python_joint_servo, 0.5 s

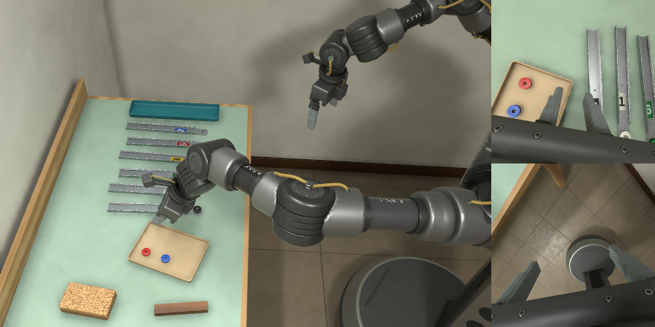R joints 130 -18 -127 74 -49 50 -172, 521 82 173, 0 0 -100, 0 -100 0, 110. L joints 105 47 -120 64 -55 -2 -46, 698 547 56, 44 19 -88, 41 -91 1, 33. Torso joints 630. Camera 159 1002 1050, 36 -55 -75, -80 -59 5
right.servo_j([2.271, -0.320, -2.222, 1.286, -0.848, 0.867, -3.002])
right.gripper.move(0.110)
left.servo_j([1.826, 0.814, -2.101, 1.126, -0.962, -0.037, -0.799])
left.gripper.move(0.033)
torso.move(0.630)

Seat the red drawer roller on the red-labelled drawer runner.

right.servo_j([2.269, -0.319, -2.223, 1.287, -0.847, 0.865, -3.002])
left.servo_j([1.797, 0.892, -2.135, 1.025, -0.912, -0.025, -0.824])
torso.move(0.631)
